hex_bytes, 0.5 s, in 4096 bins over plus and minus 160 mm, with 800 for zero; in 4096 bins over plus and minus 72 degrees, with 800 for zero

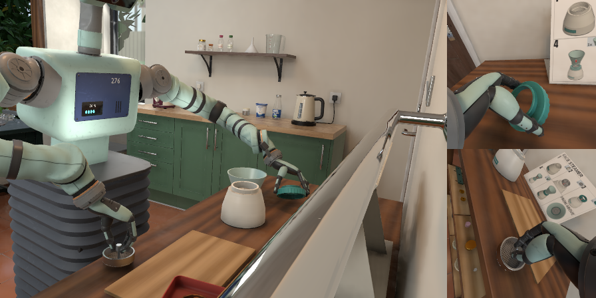R -202 376 678, 0 100 0, 100 0 9, 6, tips 13 30 105, 18 49 106, 3 48 105. L 237 360 1043, 1 79 -62, -100 0 -2, 81, tips 12 11 103, 18 -89 104, 3 -86 106. Base. Camera 417, 1 22 98, 100 -6 0

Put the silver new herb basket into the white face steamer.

8047FD6A7800800800FFF8008008008008008008008008008008008008008008001D0800800800800800800800800800800800800
